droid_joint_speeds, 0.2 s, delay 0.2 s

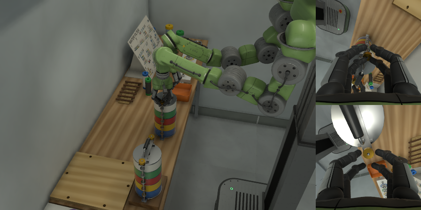R joints -13 16 45 54 112 157 144, 565 -84 258, 0 0 -100, 95 -31 0, 31, tips 18 -23 147, 18 24 147, -18 15 144, -18 -15 144. L joints -13 8 82 12 136 126 -12, 568 85 272, 2 -2 -100, 94 34 1, 6, tips 19 11 147, 18 -10 146, -18 -11 146, -18 11 146. Torso joints 843. Base. Camera 293 1244 1224, 19 -75 -63, -97 -24 -1

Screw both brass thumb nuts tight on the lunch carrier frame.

[0.00, -0.02, 0.02, 0.01, 0.00, 0.00, -0.04, 0.75, 0.000, 0.000, 0.000, 0.000, 0.000, 0.000, 0.000, 0.005, 0.004, 0.000, -0.006, 0.004, 0.00, 0.00, 0.00, 0.00, 0.00, 0.00, 0.00, 0.95, 0.000, 0.000, 0.000, 0.000, 0.000, 0.000, 0.000, 0.000, 0.000, 0.000, 0.000, 0.000, 0.000, 0.000, 0.000, 0.00]
